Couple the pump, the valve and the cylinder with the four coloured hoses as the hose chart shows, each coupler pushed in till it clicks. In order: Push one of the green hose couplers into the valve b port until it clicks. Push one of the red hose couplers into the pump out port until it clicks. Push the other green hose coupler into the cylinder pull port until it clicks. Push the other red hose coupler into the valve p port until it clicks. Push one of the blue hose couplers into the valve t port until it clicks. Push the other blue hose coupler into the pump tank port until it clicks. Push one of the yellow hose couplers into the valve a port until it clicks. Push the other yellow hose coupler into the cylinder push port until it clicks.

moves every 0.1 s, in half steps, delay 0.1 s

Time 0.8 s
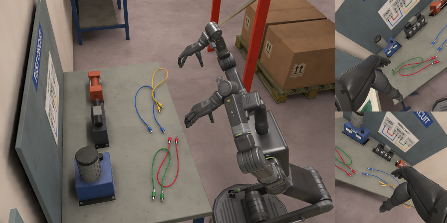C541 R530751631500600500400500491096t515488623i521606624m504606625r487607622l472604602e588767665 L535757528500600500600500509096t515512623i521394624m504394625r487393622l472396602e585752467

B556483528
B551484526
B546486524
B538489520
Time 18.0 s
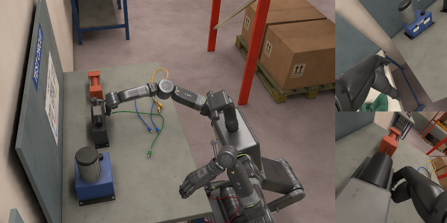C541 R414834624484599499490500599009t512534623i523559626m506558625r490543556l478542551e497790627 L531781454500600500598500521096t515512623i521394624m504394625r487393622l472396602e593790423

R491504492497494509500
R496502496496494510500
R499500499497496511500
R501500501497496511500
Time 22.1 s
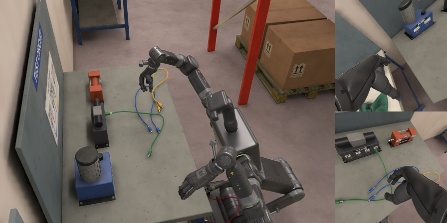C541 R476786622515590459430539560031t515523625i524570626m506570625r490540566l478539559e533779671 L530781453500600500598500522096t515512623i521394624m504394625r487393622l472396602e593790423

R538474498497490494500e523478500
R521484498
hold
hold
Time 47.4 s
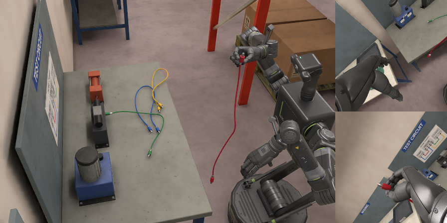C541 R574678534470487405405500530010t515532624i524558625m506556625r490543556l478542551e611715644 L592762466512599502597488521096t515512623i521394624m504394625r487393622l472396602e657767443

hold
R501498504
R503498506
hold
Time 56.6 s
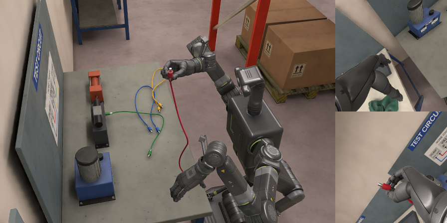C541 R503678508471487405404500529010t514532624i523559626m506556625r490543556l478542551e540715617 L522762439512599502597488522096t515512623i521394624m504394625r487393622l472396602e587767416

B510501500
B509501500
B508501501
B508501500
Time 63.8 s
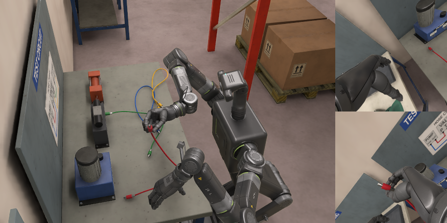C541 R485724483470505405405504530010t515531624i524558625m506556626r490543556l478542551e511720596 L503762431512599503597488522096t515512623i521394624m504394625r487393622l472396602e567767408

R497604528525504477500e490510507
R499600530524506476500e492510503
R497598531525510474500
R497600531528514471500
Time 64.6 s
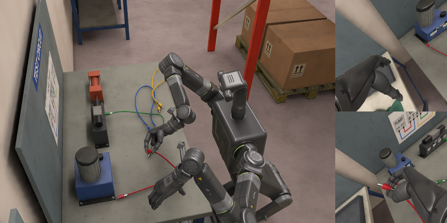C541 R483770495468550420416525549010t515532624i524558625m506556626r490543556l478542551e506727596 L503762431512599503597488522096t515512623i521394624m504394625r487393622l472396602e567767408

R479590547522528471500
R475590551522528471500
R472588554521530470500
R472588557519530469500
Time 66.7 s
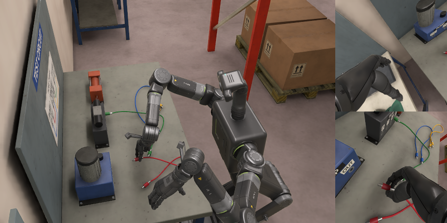C541 R467826532486593466479531593010t515531624i525558626m506556626r490543556l478542551e492750596 L503762431512599503597488522096t515512623i521394624m504394625r487393622l472396602e567767408

R489504500
R475510497499504501500
R460518495499508501500
R450524493500510503500
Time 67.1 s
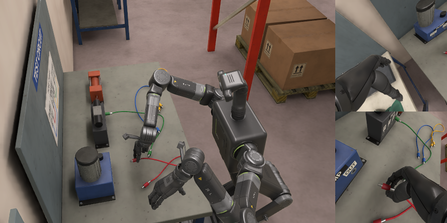C541 R463828531485593466481531593010t515531624i525558626m506556626r490543556l478542551e492751595 L503762431512599503597488522096t515512623i521394624m504394625r487393622l472396602e567767408

R443524492499510504500
R442522491499510504500
R446514492
R455508492500504503500
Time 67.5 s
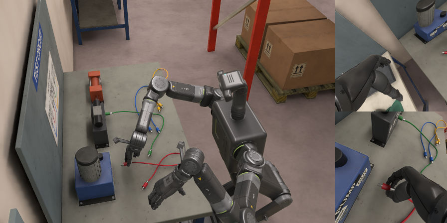C541 R452833529481593467486531594010t515531624i525558626m506556626r490543556l478542551e490757590 L502762431512599503597488522096t515512623i521394624m504394625r487393622l472396602e567767408

R466502495
R476498496
R489496500
hold
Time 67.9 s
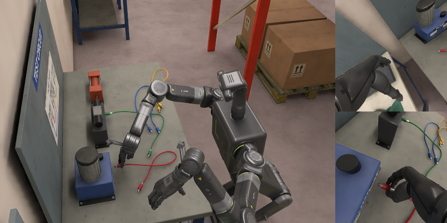C541 R444834527480592467488531594010t515531624i525558626m506556626r490543556l478542551e489760586 L503762431512599503597488522096t515512623i521394624m504394625r487393622l472396602e567767408

R500498503
hold
Rt504521493m499490495
hold
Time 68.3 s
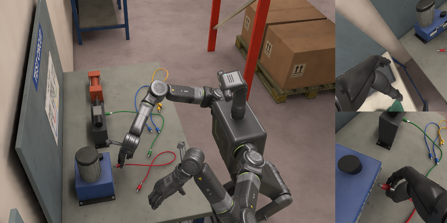C541 R443834527480592467488531594010t515531624i525558626m506556626r490543556l478542551e489760586 L503762431512599503597488522096t515512623i521394624m504394625r487393622l472396602e567767408

R499496501
R493496501
R492496500
R494498500
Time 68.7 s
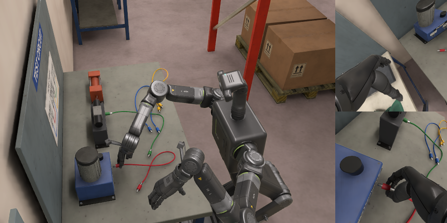C541 R442834527480592467488531594010t515531624i525558626m505556626r490543556l478542551e489760585 L503762431512599503597488522096t515512623i521394624m504394625r487393622l472396602e567767408

R493498499
R492498500
R489496500
R492496500i496488495
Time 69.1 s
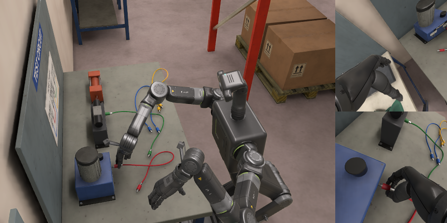C541 R440834526480592467488531594010t515531624i525558626m505556626r490543556l478542551e489761584 L503762431512599503597488522096t515512623i521394624m504394625r487393622l472396602e567767408

R494498500
hold
hold
hold
R494498503499502501500t506532486i497481492m500486492
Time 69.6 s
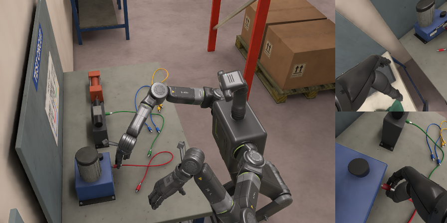C541 R439834526480592467488531594010t514531624i523558625m505556625r490543556l478542551e489762583 L503762431512599503597488522096t515512623i521394624m504394625r487393622l472396602e567767408

R490498499497502503500t507540479i496477489m500482489
R486498494m500481489
R483498489t508541479i494476489m499480489
R480496486i495475488
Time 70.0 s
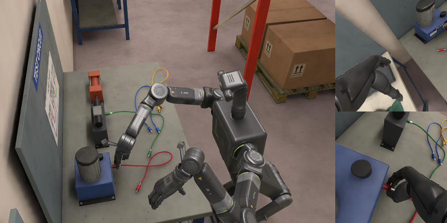C541 R438834526479592467488531594009t513533624i523558625m505556625r490543556l478542551e489762582 L503762432512599502597488522096t515512623i521394624m504394625r487393622l472396602e567767408

R477496483
R477498480t507541478i495476489m498478487
R473496479
R473496479
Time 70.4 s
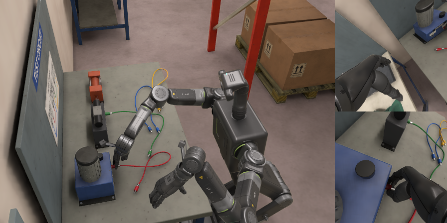C541 R436834525480593468489530595009t512535623i523560626m506557626r490543556l478542551e490764579 L504762432511599502597488522096t515512623i521394624m504394625r487393622l472396602e567767408

R477498483
R483498489
R489498494
R493498499
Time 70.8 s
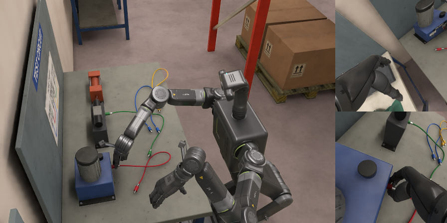C541 R436834524480593468489530595008t511537623i522562626m504559627r490543556l478542551e490765578 L504762432511599502597488522096t515512623i521394624m504394625r487393622l472396602e567767408

R496498501
R501498504
R504498507
R504498507
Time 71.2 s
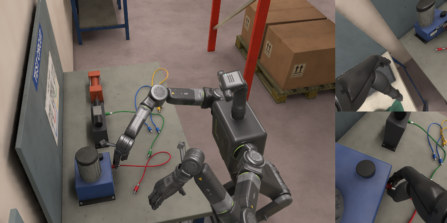C541 R436834525479592467488531594009t512536623i522561626m505558627r490543556l478542551e489763581 L503762431512599503597488522096t515512623i521394624m504394625r487393622l472396602e567767408

hold
R503498506t506533483i497477490m499479488
Rt507535482i497476490
Rt505529487i500480493m499483491
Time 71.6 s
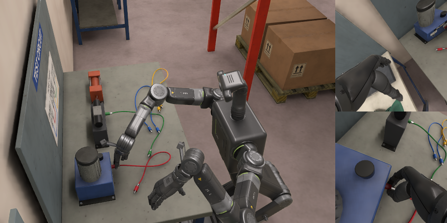C541 R437834525479592466488532594009t513535623i518561626m507558626r490543556l478542551e489763582 L502762431512599503597488522096t515512623i521394624m504394625r487393622l472396602e567767408

Rt501511497i504493499m499494498
Rt499501500i502501500m499501500
Rt499500500i499502500m500502500
Rt499500499i499503499m500503499
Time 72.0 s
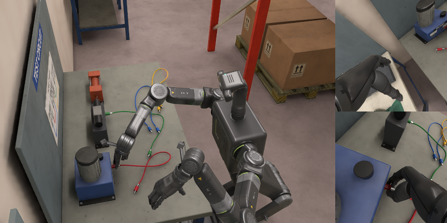C541 R437834525479592466488532594012t513532624i522561627m506559627r490543556l478542551e489763582 L503762431512599503597488522096t515512623i521394624m504394625r487393622l472396602e567767408

Rt500500499i500503500m500502500
Rt500496499i500505499m500507499r500499501l500499501
Rt501490500i501508500m500511500r500500503l500500503
Rt502490500i501506499m500509499r500499504l500499503
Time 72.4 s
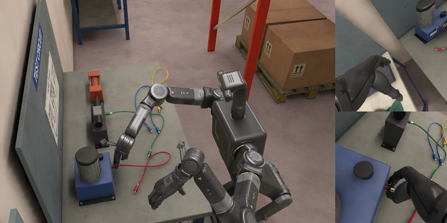C541 R437834526479592467488531594020t513530623i522566626m505563626r490542556l478541552e489763582 L503762431512599503597488522096t515512623i521394624m504394625r487393622l472396602e567767408

Rt502495501r500498507l501498506
Rt501500501i501500500
Rm501500500r500499504l500500503
Rr500500502l500500502
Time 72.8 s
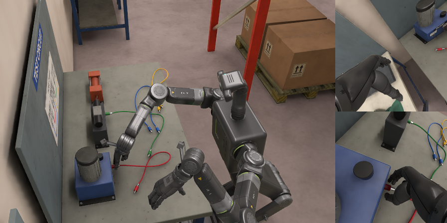C541 R437834526479592467488531594033t514522624i523570625m505571626r490540563l478539557e489763582 L503762431512599503597488522096t515512623i521394624m504394625r487393622l472396602e567767408

Rr500500502
hold
Rl501500501
R503494503
R510480504
R520464508501498501500
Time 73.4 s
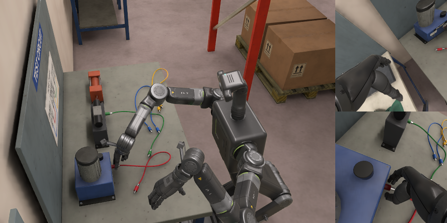C541 R437834525479592467488531594031t515524625i523570626m506570626r490540566l479539559e489762582 L503762431512599503597488522096t515512623i521394624m504394625r487393622l472396602e567767408

R534450519504490501500e509454528 Le499500499
R548444531506478500500
R557452542508464500500
R561470549513454501500
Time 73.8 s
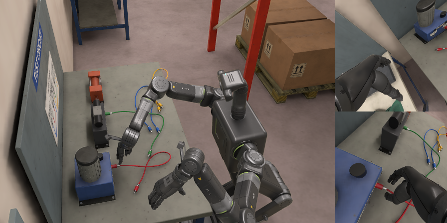C541 R443825529481593467480529594031t515524625i523570626m506570626r490540566l479539560e491754589 L503762431512599503597488522096t515512623i521394624m504394625r487393622l472396602e567767408

R557482550514450503500
R554490548516450504500
R551496548514450506500
R550498546513450507500
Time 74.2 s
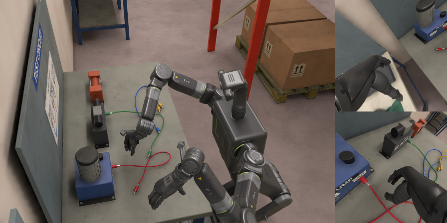C541 R456821539489595472448519583031t515524625i523570626m506570626r490540566l479539560e494746604 L503762431512599503597488522096t515512623i521394624m504394625r487393622l472396602e567767408

R550498546513450507500
R553498549511450508500e529486568
R554498550510450510500e533488572
R554498550509452511500
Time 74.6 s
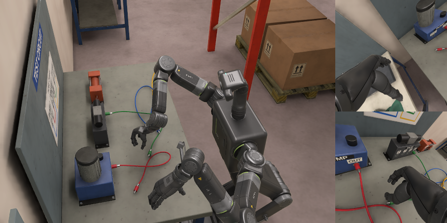C541 R465820548493597477423510563031t515524625i523570626m506570626r490540566l479539560e499743618 L503762431512599503597488522096t515512623i521394624m504394625r487393622l472396602e567767408

R553496549506458508500
R550500546504466507500
R541500538503476506500
R531498528501484504500
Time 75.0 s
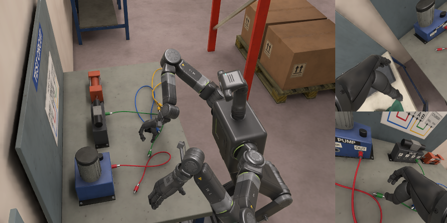C541 R477820559493598480405500532031t515524625i523570626m506570626r490540566l479539560e506744634 L503762431512599503597488522096t515512623i521394624m504394625r487393622l472396602e567767408

R516498515501492501500e512514525
R506498506
hold
hold
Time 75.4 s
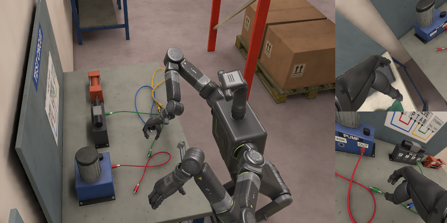C541 R482820563492598480403498525031t515524625i523570626m506570626r490540566l479539560e509746640 L503762432512599503597488522096t515512623i521394624m504394625r487393622l472396602e567767408

R496518496500498500500
R493540490
R491562486500496500500e463550481
R491572483501494501500e459564479
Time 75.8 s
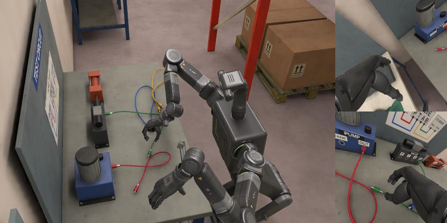C541 R481825562493598480403498524031t515524625i523570626m506570626r490540566l479539560e507748638 L503762432512599502597488522096t515512623i521394624m504394625r487393622l472396602e567767408

R493572485499494501500e467552479
R496564487499496501500 Le501498499
R499550493
R499530496
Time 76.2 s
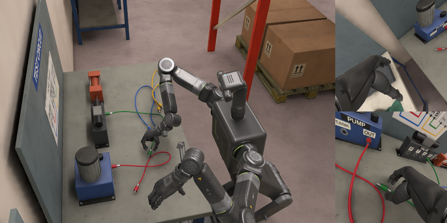C541 R479840558494598480402498520031t515524625i523570626m506570626r490540566l479539560e500759633 L502762431512599502597488522096t515512623i521394624m504394625r487393622l472396602e567767408

R503518500
Rt501500500
hold
Rt501499500
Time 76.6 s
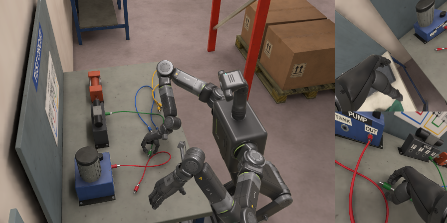C541 R479843558493598480402497520030t514525624i523570626m506570626r490540566l479539560e498761632 L503762432512599502597488522096t515512623i521394624m504394625r487393622l472396602e567767408

Rt501502500i500496499m500496499
R501504501t500504501i500494500m500494500
R501500501i500494500
Rt500504500i500495500m500495500
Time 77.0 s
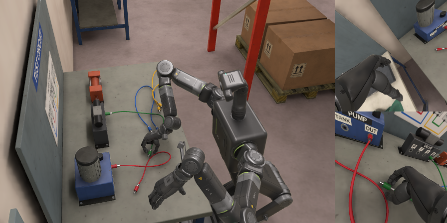C541 R479843558494598480402498520026t515525624i523567625m506567625r490540566l479539560e498761632 L503762431512599502597488522096t515512623i521394624m504394625r487393622l472396602e567767408

R499502501501502504500t500507500i500494500m500494500
R499504501i500494500m500494500
Rt500507500i500495500m500495500
R500504503501500504500t500503499i500494500m500494500
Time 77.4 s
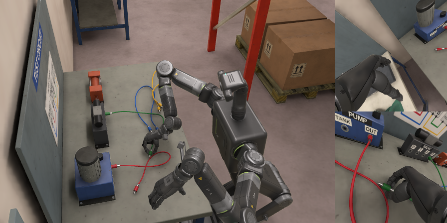C541 R479843557492598480402496520019t515527625i524561626m506561626r490540566l479539560e498761632 L503762431512599503597488522096t515512623i521394624m504394625r487393622l472396602e567767408

R500506503i500499500m500494500
Rm500494500
Rt501508498i499495498m500498498
Rt501517495i499491497m499495496r500500498l500500498
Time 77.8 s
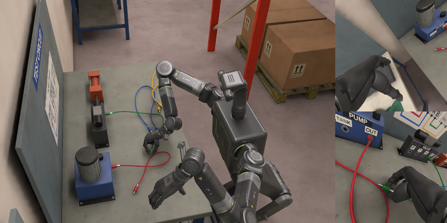C541 R479843557491598480402495520013t515528625i524558626m507555626r490540566l479539560e498762631 L503762431512599503597488522096t515512623i521394624m504394625r487393622l472396602e567767408

Rt502525492i498487495m499491494r500500497
Rt503528491i497487495m499490495l501500497
R497500503r500500497
R499484504r500500497l501501498
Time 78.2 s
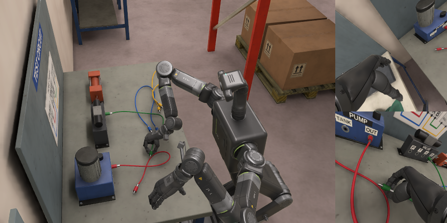C541 R479843557491598480402495520010t515529625i524556626m506554625r490540563l479539557e498762631 L503762431512599503597488522096t515512623i521394624m504394625r487393622l472396602e567767408

R499462504500502500500l500500498
R499434504497508500500i498486495m499490495r500500497l500500498
R496414507493514501500t501511495m500496498l500500498
R487404513489524503500t501512495m500495498r500501497l500501498
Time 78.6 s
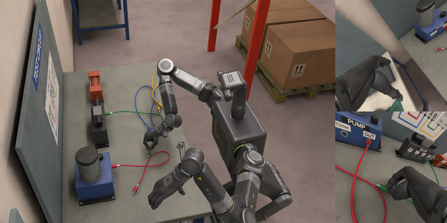C541 R479836558490597480403495523000t516543622i522551624m506549622r490540560l479540555e500758633 L502762431512599503597488522096t515512623i521394624m504394625r487393622l472396602e567767408

R479402521487532504500t499497503i501499501m501502503r500500506l500499505
R469406529483538506500r500500507l500499506e533464524
R458410534482542507500t499500502
R452418540480546509500t500501500m500499500
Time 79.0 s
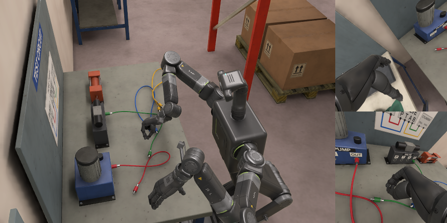C541 R474816561482595473410495544000t516541624i524551625m507550625r490540564l479539558e507750639 L503762431512599503597488522096t515512623i521394624m504394625r487393622l472396602e567767408

R464442531486536509500t501511496i498494498m499495498r500500499l500500499
R483474514t501514495i498493497m499493497r500500497l501500497
Rt500504499i499497499m500498499l501501497
Ri499498499r500500497l501501497
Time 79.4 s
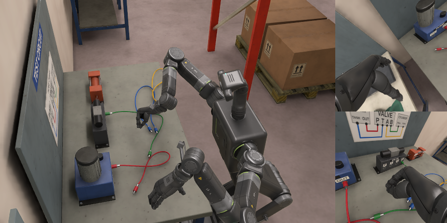C541 R466803567471591470423497564000t516542624i524550625m506549625r490540564l479539558e510747642 L503762432512599502597488522096t515512623i521394624m504394625r487393622l472396602e567767408

Rt500502499
R510508498501492499500t500499499i500502500m500503500
R518520496504484496500t499490500i502511501m500512501r500500502l500500502
R525530491508474494500t499484501i501516501m500517501l500499503
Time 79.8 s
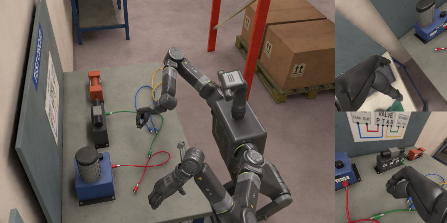C541 R467804566472591470422497562000t516541624i524551625m507550625r490540562l479540555e510747642 L503762431512599503597488522096t515512623i521394624m504394625r487393622l472396602e567767408

R528534488511466491500t499484500i500517500m500517500
R530534490514460491500t500490500r500500502l500500502
R530534490515458493500r500500502
R528532488514462494500l500500501
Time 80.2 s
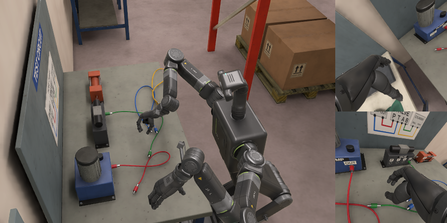C541 R472811564484595472409497542028t515525624i524568626m507568625r490540564l479539558e510751644 L503762431512599503597488522096t515512623i521394624m504394625r487393622l472396602e567767408

R527532490513468496500
R523528491508474497500e499502499
R518522493507482499500e496500496
R513512496504490499500
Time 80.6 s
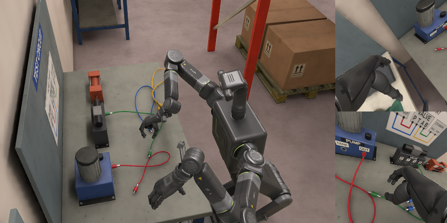C541 R478818562493597478402497519031t515524624i524570626m507570625r490540566l479539559e510752645 L503762431512599502597488522096t515512623i521394624m504394625r487393622l472396602e567767408

hold
hold
hold
R500508489
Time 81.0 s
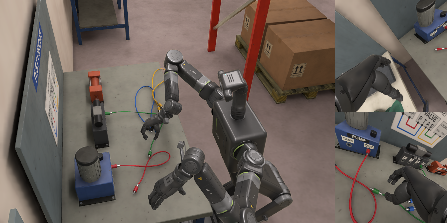C541 R480820561495598480401498514031t515524624i524570626m507570625r490540566l479539559e509753644 L503762431512599503597488522096t515512623i521394624m504394625r487393622l472396602e567767408

R497520475
R495532459
R494538449499500501500
R492548445
